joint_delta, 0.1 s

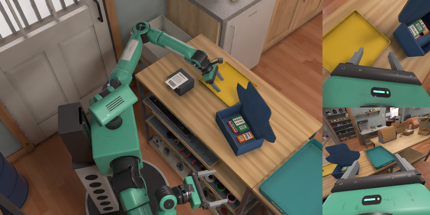R joints 27 65 37 144 -109 89 34, 416 -400 1205, 98 8 -18, 9 -100 1, 110. L joints 109 61 -105 111 -94 52 24, 644 261 964, 53 -32 -79, -50 -87 2, 76. Torso joints 510. Base. Camera 171 -842 2404, 7 58 -81, 98 -19 -5

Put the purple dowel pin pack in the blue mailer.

R505508495496503498504500 L484560503469603478287500 T496 B500500500
